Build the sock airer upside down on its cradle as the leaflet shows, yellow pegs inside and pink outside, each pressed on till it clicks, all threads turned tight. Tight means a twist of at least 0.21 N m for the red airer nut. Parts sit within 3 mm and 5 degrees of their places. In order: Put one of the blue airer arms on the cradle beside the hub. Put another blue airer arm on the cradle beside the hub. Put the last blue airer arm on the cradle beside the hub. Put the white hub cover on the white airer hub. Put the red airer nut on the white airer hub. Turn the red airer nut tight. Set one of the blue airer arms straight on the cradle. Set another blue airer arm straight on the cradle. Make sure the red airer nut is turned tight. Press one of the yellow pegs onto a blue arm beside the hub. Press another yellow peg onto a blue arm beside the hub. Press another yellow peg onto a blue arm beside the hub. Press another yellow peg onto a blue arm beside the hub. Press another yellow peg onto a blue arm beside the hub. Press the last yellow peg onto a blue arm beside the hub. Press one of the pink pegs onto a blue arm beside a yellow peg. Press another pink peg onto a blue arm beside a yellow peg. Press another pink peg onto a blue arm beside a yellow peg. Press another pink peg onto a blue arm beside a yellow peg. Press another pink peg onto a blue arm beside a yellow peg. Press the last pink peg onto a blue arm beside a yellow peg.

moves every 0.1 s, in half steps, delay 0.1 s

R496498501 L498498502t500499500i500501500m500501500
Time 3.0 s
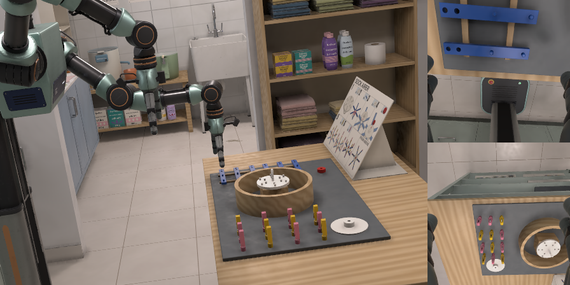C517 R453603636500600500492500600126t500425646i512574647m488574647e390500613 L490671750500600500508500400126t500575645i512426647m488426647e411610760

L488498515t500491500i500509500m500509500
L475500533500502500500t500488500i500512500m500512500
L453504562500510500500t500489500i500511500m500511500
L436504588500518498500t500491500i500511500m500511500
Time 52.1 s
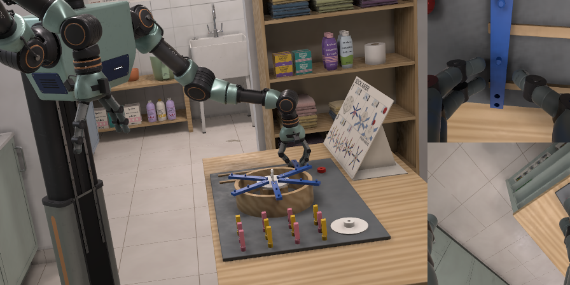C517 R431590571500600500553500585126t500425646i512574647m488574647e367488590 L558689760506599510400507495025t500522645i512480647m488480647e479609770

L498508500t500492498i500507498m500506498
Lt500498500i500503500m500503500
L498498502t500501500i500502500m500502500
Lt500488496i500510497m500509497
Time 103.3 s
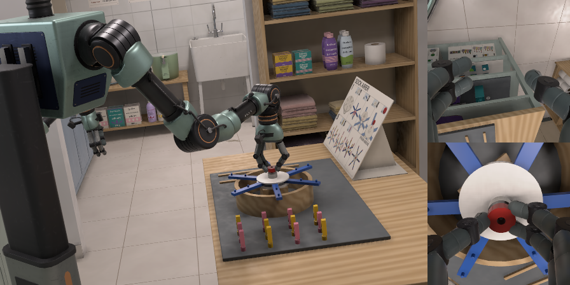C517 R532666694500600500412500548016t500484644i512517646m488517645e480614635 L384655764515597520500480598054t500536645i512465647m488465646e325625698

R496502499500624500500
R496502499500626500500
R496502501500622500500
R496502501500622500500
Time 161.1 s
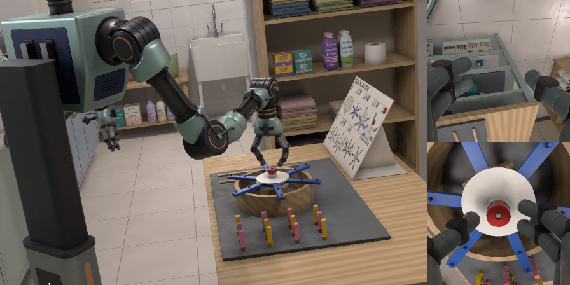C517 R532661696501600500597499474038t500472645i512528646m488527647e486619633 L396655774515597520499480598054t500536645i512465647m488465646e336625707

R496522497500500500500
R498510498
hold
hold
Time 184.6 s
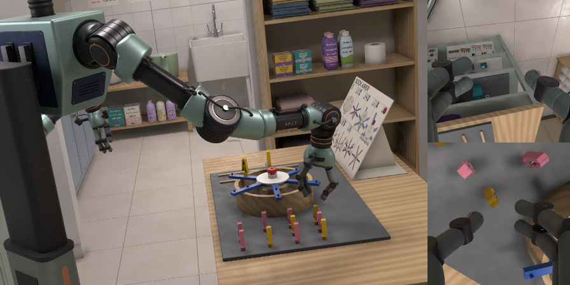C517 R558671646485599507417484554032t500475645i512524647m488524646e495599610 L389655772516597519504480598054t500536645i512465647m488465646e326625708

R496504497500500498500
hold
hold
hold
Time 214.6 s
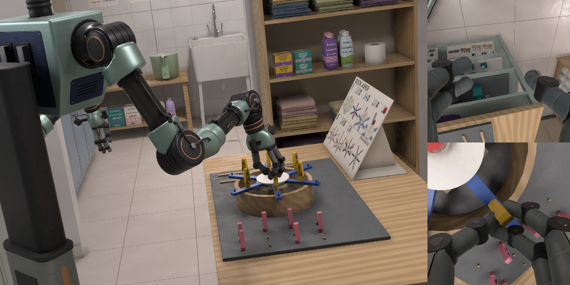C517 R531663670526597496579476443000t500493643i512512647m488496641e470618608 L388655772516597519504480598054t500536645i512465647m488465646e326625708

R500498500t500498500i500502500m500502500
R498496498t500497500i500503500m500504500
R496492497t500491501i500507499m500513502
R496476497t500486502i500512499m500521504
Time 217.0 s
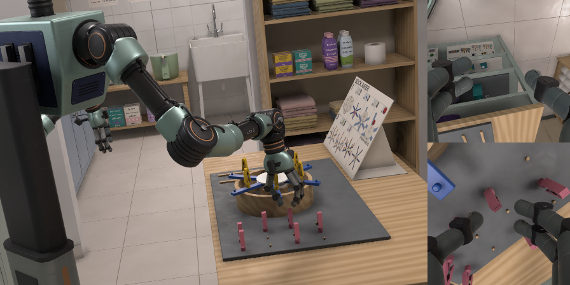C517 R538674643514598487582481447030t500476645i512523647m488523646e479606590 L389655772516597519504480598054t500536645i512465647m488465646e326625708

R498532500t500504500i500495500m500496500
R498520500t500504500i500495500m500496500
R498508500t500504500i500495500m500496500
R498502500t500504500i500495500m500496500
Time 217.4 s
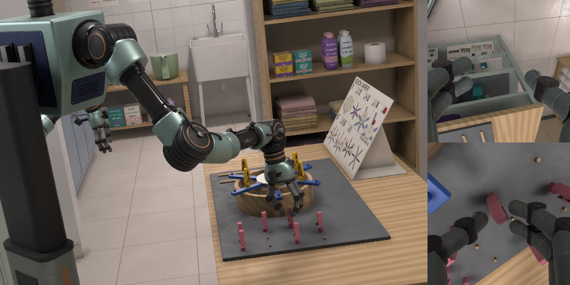C517 R537681643514598487583481448019t500481645i512517647m488518646e476609593 L389655772516597519504480598054t500536645i512465647m488465646e326625708

Rt500504501i500495500m500496501
Rt500504501i500495500m500496501
Rt500504500i500495500m500495500
Rt500506500i500494500m500494500
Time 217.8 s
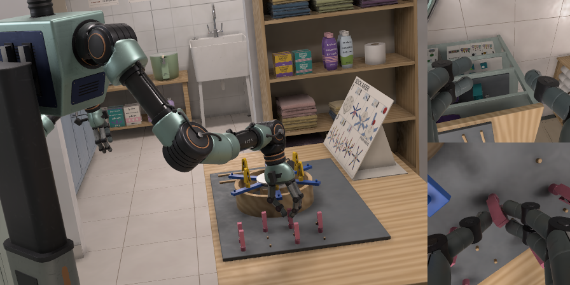C517 R537682643514598487583481448010t500485646i512512647m488514647e476609593 L389655772516597519504480598054t500536645i512465647m488465646e326625708

Rt500501499i500499499m500494499
R498494498m500494500
R498480500t500503499i500496499m500499500
R499460504t500516494i500487495m500492496
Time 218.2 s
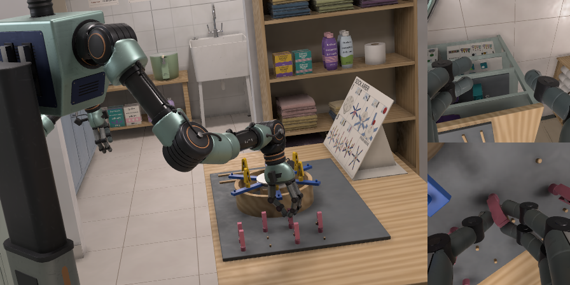C517 R537681643514598487583481448006t500486646i512511647m488507647e476609593 L389655772516597519504480598054t500536645i512465647m488465646e326625708

R505430523500500498500t500527486i500478490m500484490
R512406546t500532479i500471484m500478486
R519398581501502496500t500530481i500469483m500484491
R520408606t500527483m500487493
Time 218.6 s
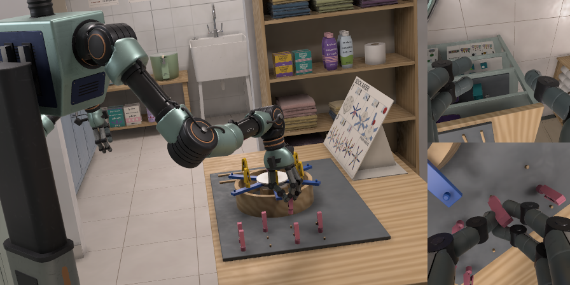C517 R539669647515598487583480448000t500492644i512512648m488498641e480607593 L389655771516597519504480598054t500536645i512465647m488465646e326625708

R515418627501502496500
R509428630501502496500
R500436635501502494500
R492442638501502494500
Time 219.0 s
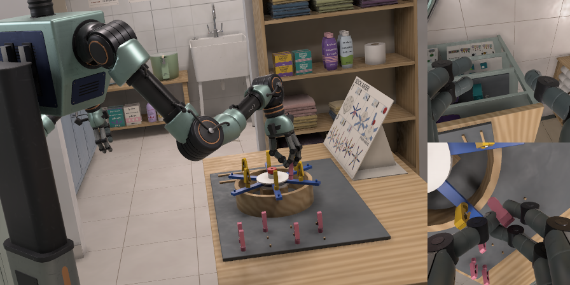C517 R543652671517598488582479446000t500493644i512512648m488497641e482612619 L389655772516597519504480598054t500536645i512465647m488465646e326625708

R482452637501502494500
R476458638501502496500
R466470637501502496500
R455482639501502494500
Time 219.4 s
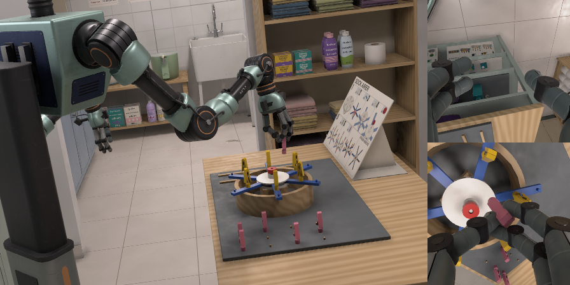C517 R541642699520597488580477445000t500493644i512512648m488497641e479610650 L389655772516597519504480598054t500536645i512465647m488465646e326625708

R449514624501502494500t500526484i500467482
R450542604503502496500
R463564568
R479566534502500498500
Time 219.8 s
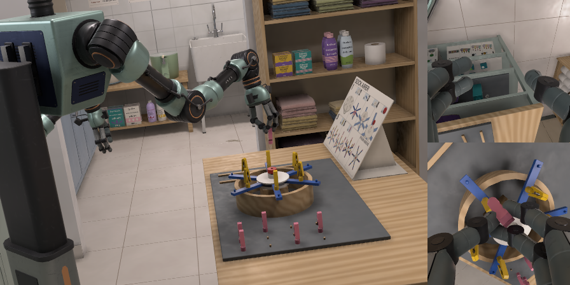C517 R532644726522597487579474444000t500493644i512512648m488496641e471602671 L389655772516597519504480598054t500536645i512465647m488465646e326625708

R495552505
R500532498
R501512496
hold
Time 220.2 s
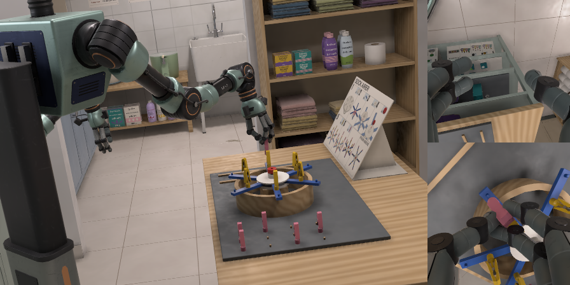C517 R529655731523597488578474444000t500493644i512512648m488496641e469601673 L389655772516597519504480598054t500536645i512465647m488465646e326625708

R498498498
hold
Rt500525485i500467481
hold
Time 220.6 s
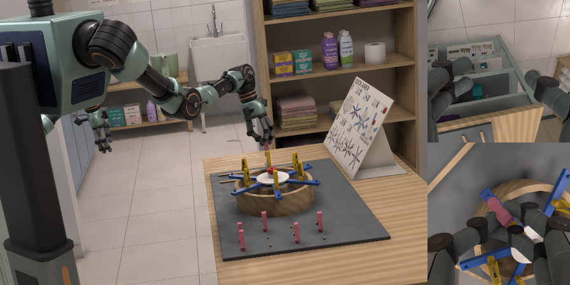C517 R529656731523597488578474443000t500493644i512512648m488496641e469601673 L389655772516597519504480598054t500536645i512465647m488465646e326625708

R501498496
R501498494
hold
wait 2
R496510499503500496500
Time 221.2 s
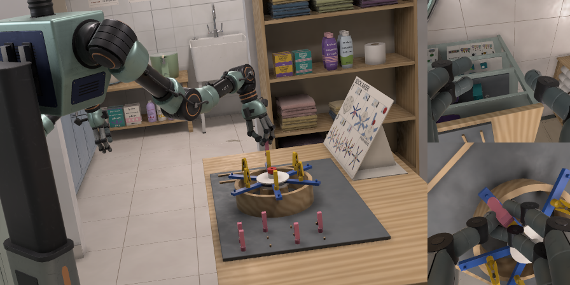C517 R530656730523597488578474443000t500493644i512512648m488496641e469601673 L389655772516597519504480598054t500536645i512465647m488465646e326625708

R494522501503502494500i500466480
R494524501503502494500
R496518499
R498516498
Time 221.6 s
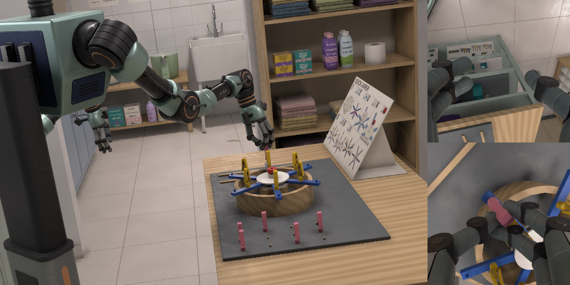C517 R529660731526596489577473442000t500493644i512512648m488496641e467602672 L389655772516597519504480598054t500536645i512465647m488465646e326625708

R500514498
R499516496500500502500
R499520494
R499524492498500502500
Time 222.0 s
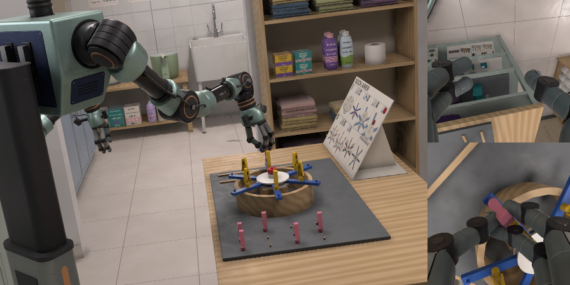C517 R529662731526596490577473442000t500493644i512512648m488496641e467602672 L388655772516597519504480598054t500536645i512465647m488465646e326625708

R499526492t500524486
hold
hold
R497518492497500504500
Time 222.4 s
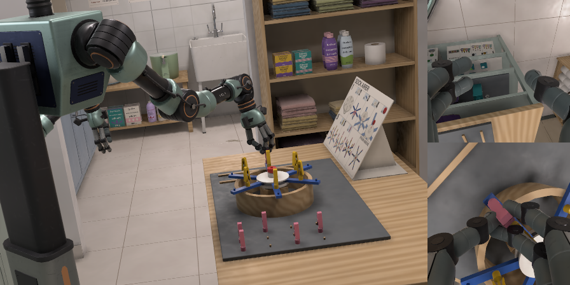C517 R529663731526596489577472442000t500493644i512512648m488496641e467602673 L388655772516597519504480598054t500536645i512465647m488465646e326625708

hold
Ri500465479
hold
hold
R499508492500500502500t500518491i500473486m500491495
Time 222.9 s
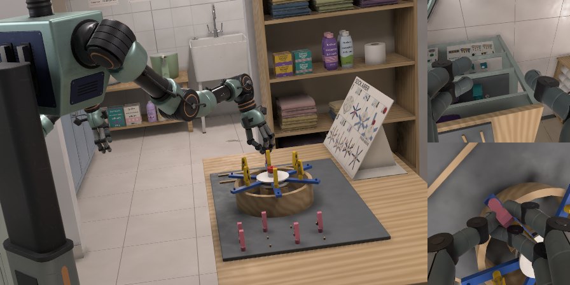C517 R529663731526596489577473442000t500493644i512512647m488496641e468602673 L388655772516597519504480598054t500536645i512465647m488465646e326625708

R501502494t500506497i500490496m500497498
R501500496500500500500t500499500i500501500m500501500
R501500496t500498500i500502500m500502500
Rt500497500i500503500m500503500
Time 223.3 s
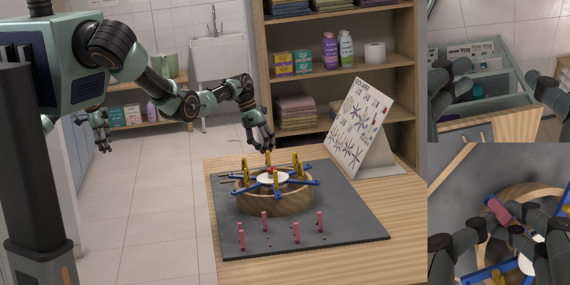C517 R529663731526596489577473442000t500491644i512514648m488498642e467602672 L389655772516597519504480598054t500536645i512465647m488465646e326625708

R499494496t500496500i500503500m500504500
R499472496498500502500t500487501i500510499m500518504
R499448492497500504500t500487501i500511498m500522504
R493432465495500507500t500489501i500507499m500520504
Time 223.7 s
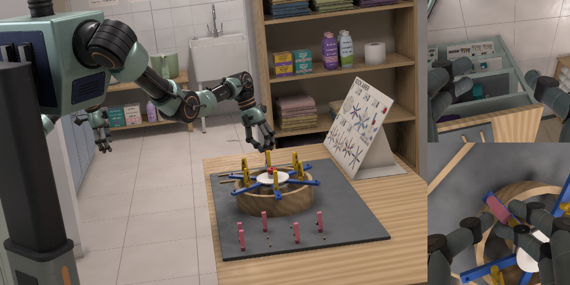C517 R529660731525596488577473443012t500483645i512520647m488507643e467603672 L389655772516597519504480598054t500536645i512465647m488465646e326625708

R485434427492500511500m500512502
R482452397495500509500
R482474377499498506500t500499500i500499500m500503501
R484496365502498500500
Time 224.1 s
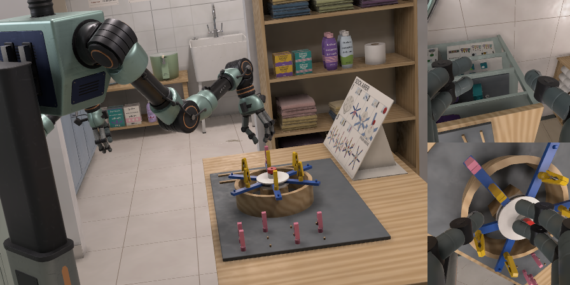C517 R526649716520597486579475443031t500476645i512525647m488522646e466608665 L389655772516597519504480598054t500536645i512465647m488465646e326625708

R489504359503498496500
R493512360499498494500m500501500
R498518361495498493500
R504522361489498494500
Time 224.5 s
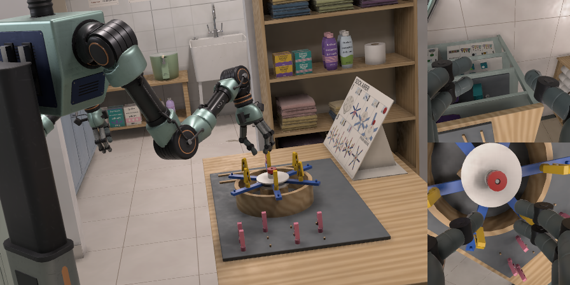C517 R524650688524596487579473445031t500475645i512524647m488523647e464620640 L389655772516597519504480598054t500536645i512465647m488465646e326625708

R510522362484498500500
R516524365481500506500
R522528368481502510500
R527530370484502512500
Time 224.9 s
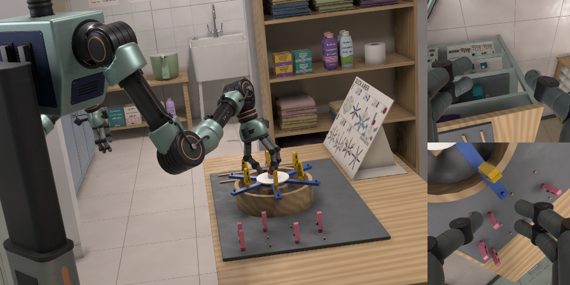C517 R526655660523595477580468449031t500475645i512524647m488524646e470619611 L389655772516597519504480598054t500536645i512465647m488465646e326625708

R531532371488500515500
R535534374492500513500
R539540376499500510500
R536542394504498503500
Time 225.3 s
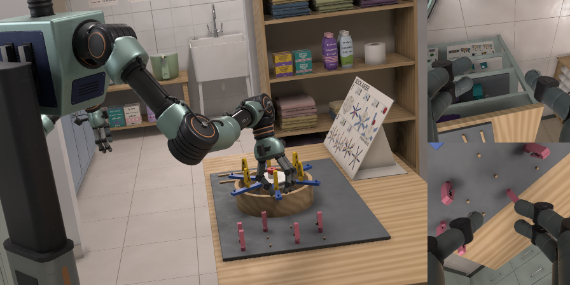C517 R533662634515594470582471451031t500475645i512524647m488524646e480603587 L389655772516597519504480598054t500536645i512465647m488465646e326625708

R529544417506498499500
R519542448
R507532479504500499500
R501518494
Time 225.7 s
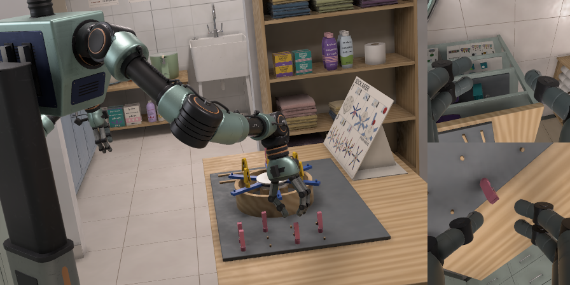C517 R539671619514595473583473451031t500475645i512524647m488524646e484589575 L389655771516597519504480598054t500536645i512465647m488465646e326625708

R496506497
hold
R496498499
Rt500502500i500497500m500498500
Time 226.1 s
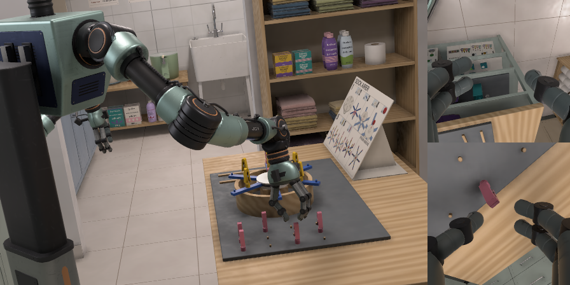C517 R539673618515595474583473450031t500475645i512524647m488524646e483590575 L389655772516597519504480598054t500536645i512465647m488465646e326625708

R498510502500502498500t500504500i500495500m500495500
R500526502500506498500t500504500i500495500
R500536502t500504500i500495500m500495500
R498534502t500504500i500495500m500495500
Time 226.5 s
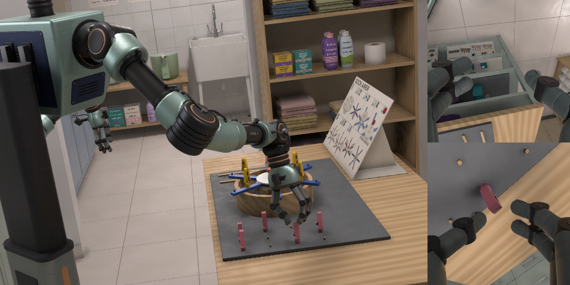C517 R539677619515595473581473448024t500479645i512520647m488520646e482594577 L389655772516597519504480598054t500536645i512465647m488465646e326625708

R496524499t500504500i500495500m500495500
R498510500t500504500i500495500m500495500
Rt500504500i500495500m500495500
Rt500504500i500495500m500495500
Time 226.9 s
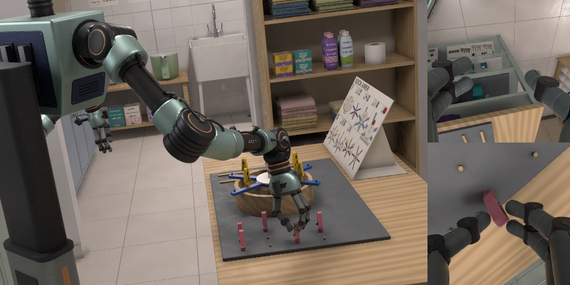C517 R539682619515595473581473448014t500483645i512514647m488515647e479599580 L389655772516597519504480598054t500536645i512465647m488465646e326625708

Rt500504500i500495500m500495500
Rt500504500i500495500m500495500
Rt500499500i500499500m500495500
Rm500495500
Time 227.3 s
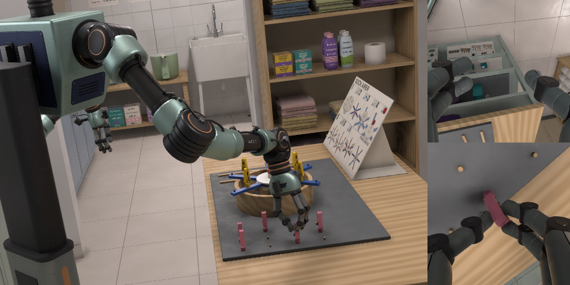C517 R539681619515595473581473448006t500487646i512511648m488509647e479599580 L389655772516597519504480598054t500536645i512465647m488465646e326625708

R496498499t500504498i500495498m500498499
Rt500518493i500486494m500490495
R496498501t500529485i500477489m500482490
Rt500531481i500473485m500479487
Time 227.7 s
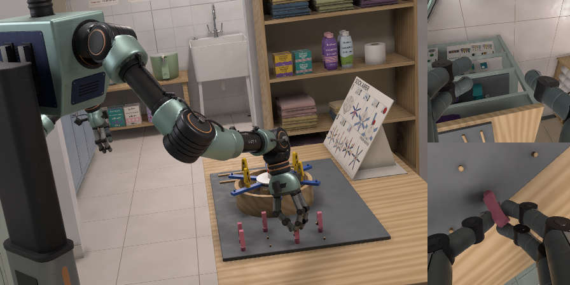C517 R539681619515595473581473448000t500489644i512511647m488502644e479599580 L389655772516597519504480598054t500536645i512465647m488465646e326625708

R496498499t500527482i500471484m500485490
Rt500527483i500469483m500487492
R496492499t500526484
R498476500
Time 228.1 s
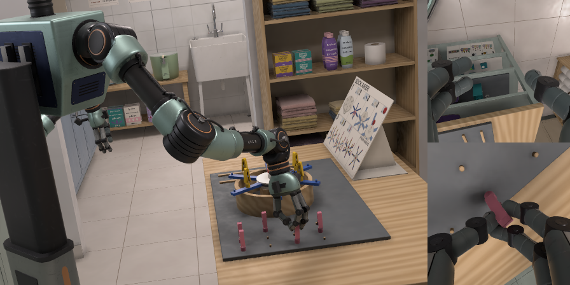C517 R539682619515595473581473448000t500492643i512511647m488496641e479599580 L389655772516597519504480598054t500536645i512465647m488465646e326625708

R505456509500494502500
R522434531501480506500
R538424560505462511500
R555430588510436515500
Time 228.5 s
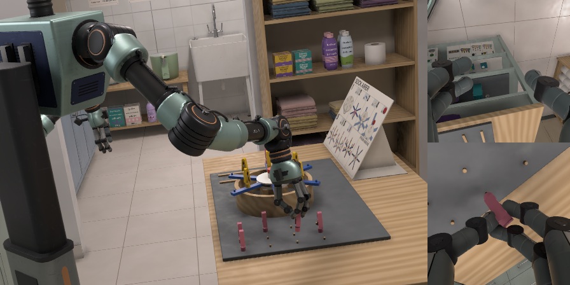C517 R542672623515596475586475456000t500492644i512511647m488496641e482595579 L389655771516597519504480598054t500536645i512465647m488465646e326625708

R560444607512418516500
R559456619514410514500
R552464624513408510500
R545470629516404504500
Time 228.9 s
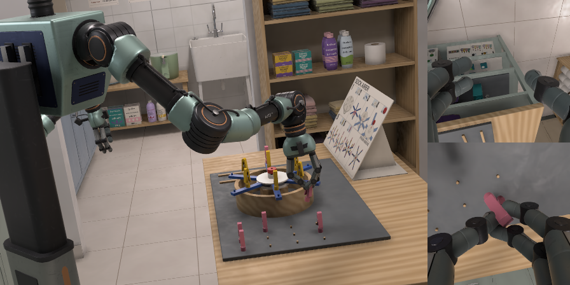C517 R554661646513599492599487508000t500492644i512511647m488496641e489598592 L389655772516597519504480598054t500536645i512465647m488465646e326625708

R537472630514404500500
R531476631515406496500
R524478634515406490500
R516480633516408486500
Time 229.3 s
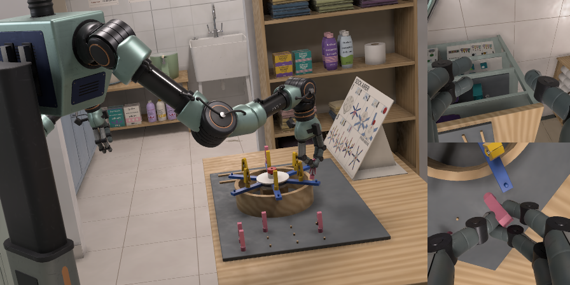C517 R562657673512599512573484566000t500492644i512511647m488496641e492603615 L389655772516597519504480598054t500536645i512465647m488465646e326625708

R510482637517410482500
R502484633515420480500
R497490617512438483500t500525485i500468482
R492496594508462489500
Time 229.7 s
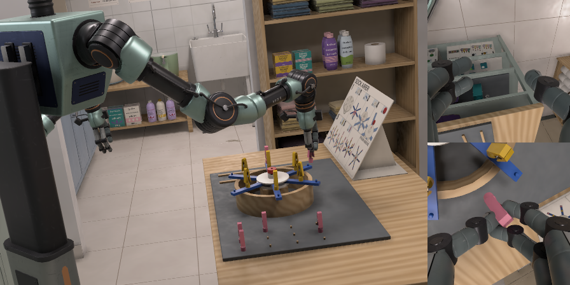C517 R565654701511595529522469593000t500492644i512511647m488496641e494601635 L389655772516597519504480598054t500536645i512465647m488465646e326625708

R492502561503484494500
R494508529
R497510508500498498500
R498506498
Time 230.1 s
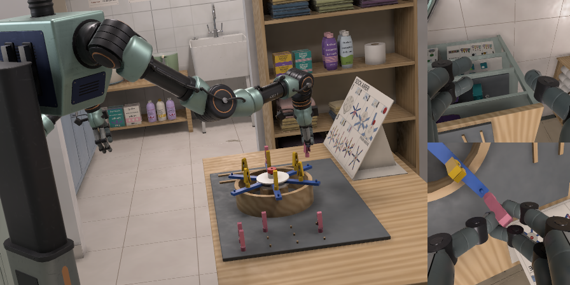C517 R564655713510594532510467594000t500492644i512511647m488496641e493598647 L389655772516597519504480598054t500536645i512465647m488465646e326625708

hold
hold
hold
R496508497502498498500
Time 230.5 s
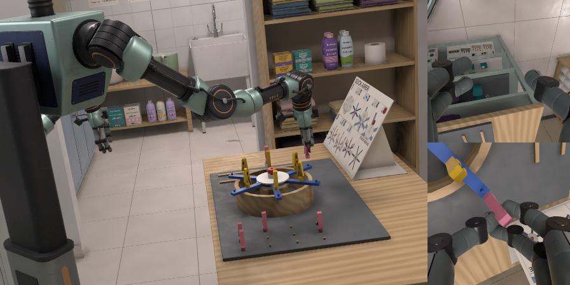C517 R564656713511594532509467594000t500492644i512511647m488496641e493598647 L389655772516597519504480598054t500536645i512465647m488465646e326625708

R495518495502496498500
R497522496
R498516498
R496516499t500524486i500467481
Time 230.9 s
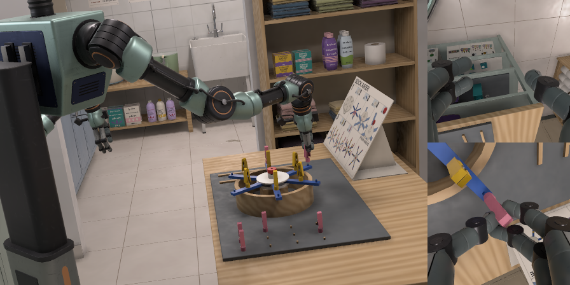C517 R564659713511594533507466594000t500492644i512511647m488496641e493599647 L389655772516597519504480598054t500536645i512465647m488465646e326625708

R496514499
R496516497
R495522495498500502500
R495526493
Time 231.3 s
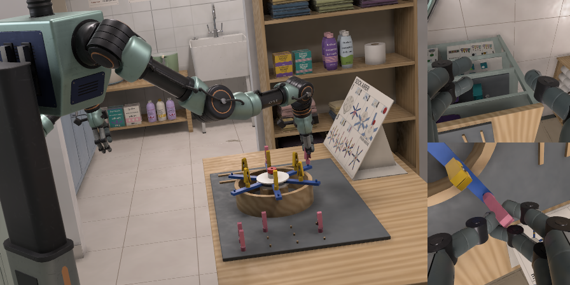C517 R564661713512593534507465594000t500492643i512512647m488496641e493598647 L388655772516597519504480598054t500536645i512465647m488465646e326625708

R495530493496500503500
R495530493t500526483i500470485
R495530493
hold
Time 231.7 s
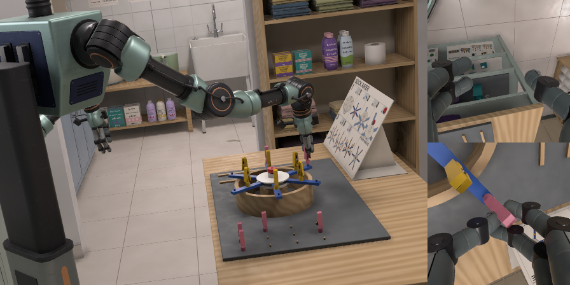C517 R564661713511594533507466594000t500495642i512513648m488496641e493597649 L388655772516597519504480598054t500536645i512465647m488465646e326625708

hold
Rt500521487i500467483
hold
R495510491506494503500
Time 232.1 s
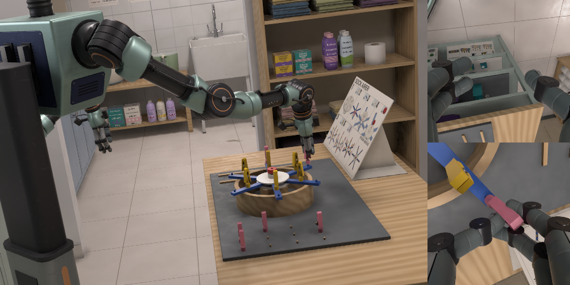C517 R564663713511594533507466594000t500498640i512515649m488497641e493597649 L389655772516597519504480598054t500536645i512465647m488465646e326625708

R497500490518480502500
R499492490522478503500
R499484494514486502500
R498482498
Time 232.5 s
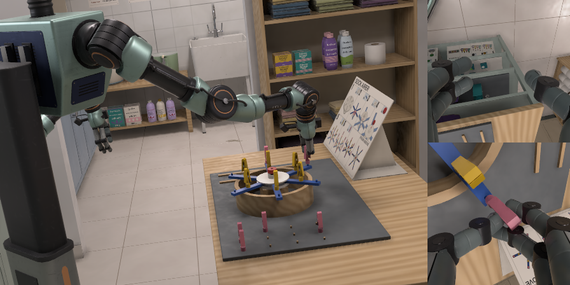C517 R564662712505590543498457590000t500497641i512515649m488496641e494598644 L389655772516597519504480598054t500536645i512465647m488465646e326625708

hold
hold
hold
hold
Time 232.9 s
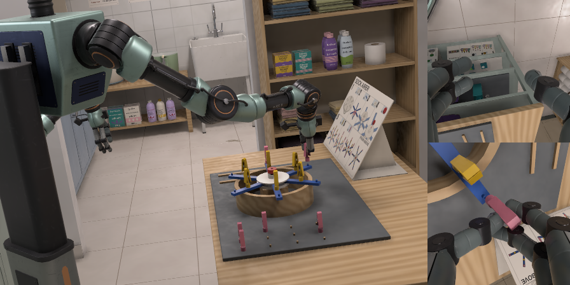C517 R564660712505590544497456590000t500497641i512515649m488496641e494598643 L389655772516597519504480598054t500536645i512465647m488465646e326625708

R498500498498498500500
R498504500496498499500
R496506499
R496506499
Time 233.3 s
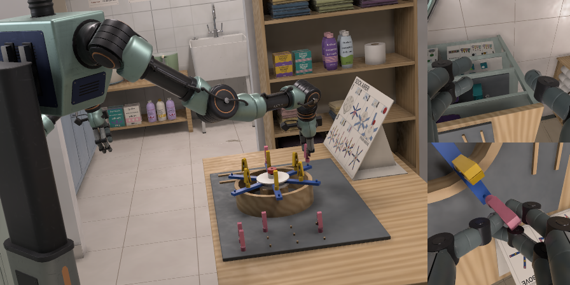C517 R564661712504590543496458590000t500497641i512515649m488496641e495597644 L389655772516597519504480598054t500536645i512465647m488465646e326625708

R498508498
R498512498
R497514496
R495520495498500502500
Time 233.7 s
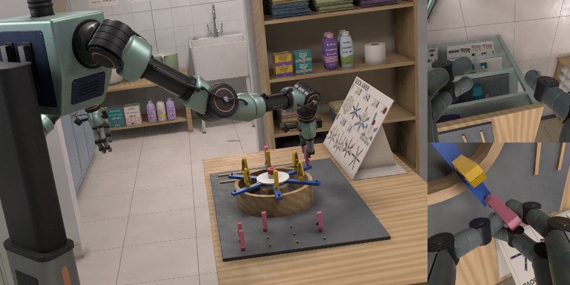C517 R564663712505590543496457590000t500497641i512515649m488497641e495597645 L389655772516597519504480598054t500536645i512465647m488465646e326625708

R495526495
R495530493
R495530493
hold
